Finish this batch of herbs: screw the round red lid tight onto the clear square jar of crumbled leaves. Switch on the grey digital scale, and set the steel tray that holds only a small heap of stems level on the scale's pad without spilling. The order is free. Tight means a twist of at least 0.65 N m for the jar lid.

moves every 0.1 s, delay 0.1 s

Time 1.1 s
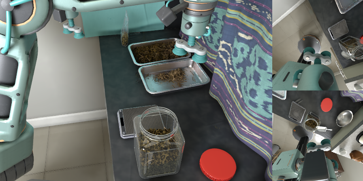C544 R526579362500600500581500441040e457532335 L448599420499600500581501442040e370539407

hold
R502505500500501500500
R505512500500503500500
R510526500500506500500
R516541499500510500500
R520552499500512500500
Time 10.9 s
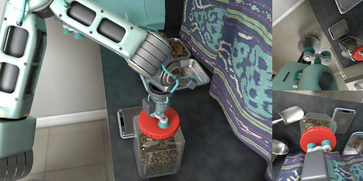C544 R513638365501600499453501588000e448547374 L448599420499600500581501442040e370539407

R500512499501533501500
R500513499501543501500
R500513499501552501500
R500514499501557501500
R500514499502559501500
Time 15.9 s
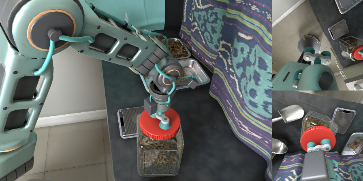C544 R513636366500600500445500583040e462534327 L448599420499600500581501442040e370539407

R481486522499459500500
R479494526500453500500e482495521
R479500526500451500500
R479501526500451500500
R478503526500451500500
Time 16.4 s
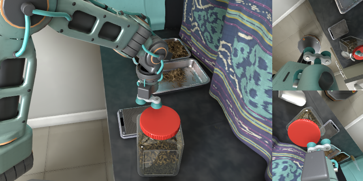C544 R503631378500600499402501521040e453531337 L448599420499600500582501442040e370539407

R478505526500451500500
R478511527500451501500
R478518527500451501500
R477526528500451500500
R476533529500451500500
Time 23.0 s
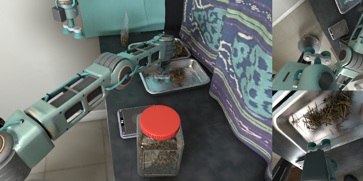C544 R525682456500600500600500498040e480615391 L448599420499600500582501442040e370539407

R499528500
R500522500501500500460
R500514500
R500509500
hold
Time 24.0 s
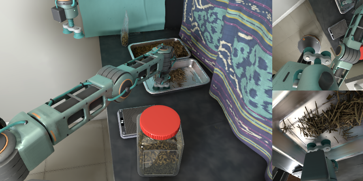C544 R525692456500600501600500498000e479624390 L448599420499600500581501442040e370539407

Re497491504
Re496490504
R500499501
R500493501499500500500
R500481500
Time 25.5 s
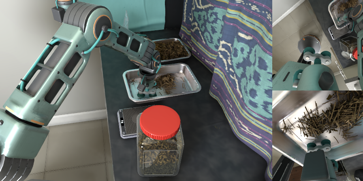C544 R505678426500600500600500494000e466569385 L448599420499600500581501442040e370539407

R471499456499502500500
R471499456
R472500457500501500500
R474504461500501500500
R481512471
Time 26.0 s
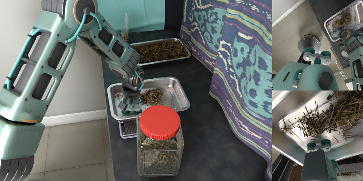C544 R489679404499600500600501492000e460557379 L448599420499600500581501442040e370539407

R489518482500501500500
R495517492
R499512499
R500507500
R500505500
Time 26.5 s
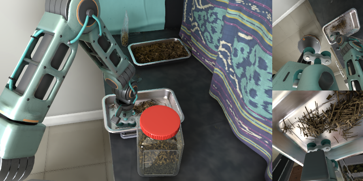C544 R487686400499600500600501491000e462561381 L448599420499600500582501442040e370539407

R500504500
R500505500500500500530
hold
hold
hold
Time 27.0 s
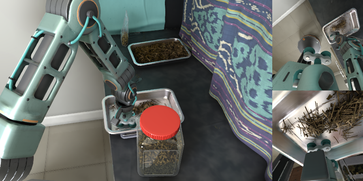C544 R486687400500600500600500491040e462562382 L448599420499600500581501442040e370539407

hold
hold
hold
hold
R500493500
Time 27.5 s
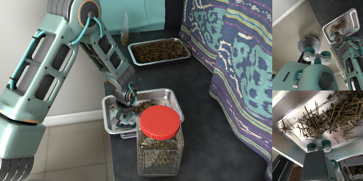C544 R487688400500600500600500491040e462562382 L448599420499600500582501442040e370539407

R500483500
R499468500
R499455501
R497446504
R495445506
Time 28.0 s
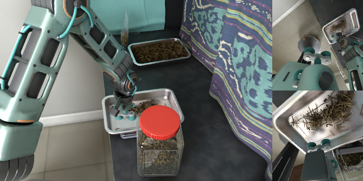C544 R486670401500600500600500491040e455550373 L448599420499600500582501442040e370539407

R492451508
R492459510499500500500
R494471508
R496482506
R498492503
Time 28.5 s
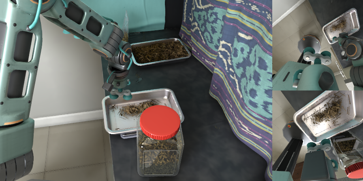C544 R483651405500600500600500491040e446540365 L448599420499600500582501442040e370539407

hold
hold
hold
hold
hold
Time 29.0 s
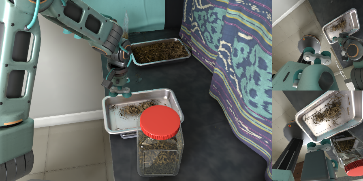C544 R483650405500600500600500491040e445540365 L448599420499600500581501442040e370539407

hold
hold
hold
hold
hold
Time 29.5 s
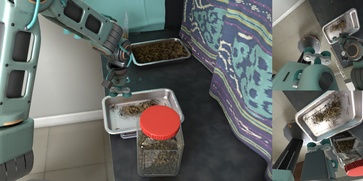C544 R483650405500600500600500491040e445540365 L448599420499600500581501442040e370539407

done
